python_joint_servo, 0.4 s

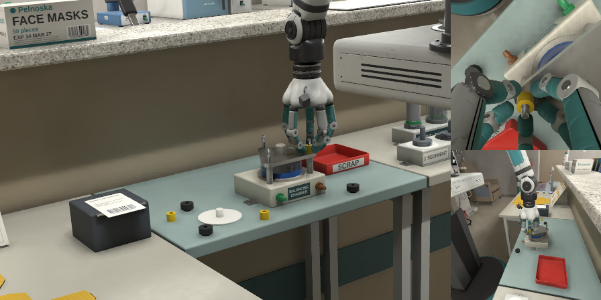R joints 5 44 114 0 22 3, 521 -36 109, 0 0 -100, 99 -14 0, 28, tips 0 -22 146, 21 -7 146, 13 17 147, -13 18 146, -21 -7 146. Torso joints 799. Base. Camera -678 972 532, 81 -53 -26, -56 -82 -6
arm.servo_j([0.081, 0.769, 1.991, 0.006, 0.379, 0.052])
arm.gripper.move(0.028)
arm.move_thumb(0.000, -0.022, 0.146)
arm.move_index(0.021, -0.007, 0.146)
arm.move_middle(0.013, 0.017, 0.147)
arm.move_ring(-0.013, 0.018, 0.146)
arm.move_little(-0.021, -0.007, 0.146)
torso.move(0.799)
base.move(0.000, 0.000, 0.000)

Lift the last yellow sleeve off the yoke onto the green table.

arm.servo_j([0.080, 0.769, 1.991, 0.004, 0.380, 0.063])
arm.gripper.move(0.015)
arm.move_thumb(0.000, -0.016, 0.147)
arm.move_index(0.015, -0.005, 0.146)
arm.move_middle(0.008, 0.011, 0.147)
arm.move_ring(-0.009, 0.012, 0.147)
arm.move_little(-0.014, -0.005, 0.147)
